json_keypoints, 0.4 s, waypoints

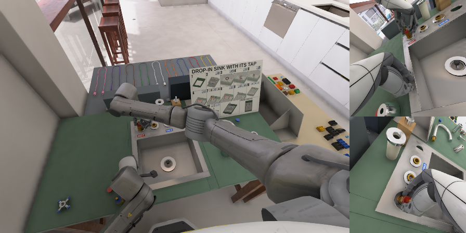R 659 65 894, 7 41 -91, -16 -90 -42, 20, tips 15 31 135, 26 65 135, 7 70 136, -11 46 60. L 411 104 870, 0 0 -100, -98 -22 0, 6, tips 17 -40 134, 26 -61 135, 6 -62 135, -11 -43 72. Base. Head -12 50. Camera 129 -15 1559, 63 -13 -77, -21 -98 0
{"right": {"points": [650.0, 15.7, 1002.7, 662.1, 82.8, 902.0, 655.6, 46.6, 885.2], "thumb": [15.3, 31.1, 134.6], "index": [25.7, 65.1, 134.7], "middle": [6.7, 70.4, 135.8], "ring": [-11.1, 46.2, 60.4]}, "left": {"points": [411.5, 104.7, 989.8, 398.9, 101.6, 869.8, 423.9, 107.2, 869.7], "thumb": [16.7, -39.5, 134.1], "index": [25.5, -60.9, 135.3], "middle": [6.4, -61.7, 135.4], "ring": [-10.6, -43.4, 71.6]}, "base": [0.0, 0.0, 0.000], "head": [-0.210, 0.872]}

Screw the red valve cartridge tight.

{"right": {"points": [654.3, 15.0, 1001.9, 661.2, 84.5, 902.0, 657.3, 46.1, 884.1], "thumb": [15.3, 30.0, 134.7], "index": [25.7, 66.1, 134.7], "middle": [6.7, 71.4, 135.8], "ring": [-11.1, 45.0, 61.6]}, "left": {"points": [411.1, 104.2, 985.6, 398.3, 101.9, 865.6, 424.1, 107.6, 865.6], "thumb": [16.8, -38.6, 135.0], "index": [25.5, -60.6, 135.2], "middle": [6.4, -61.6, 135.3], "ring": [-10.6, -43.4, 71.8]}, "head": [-0.212, 0.870]}
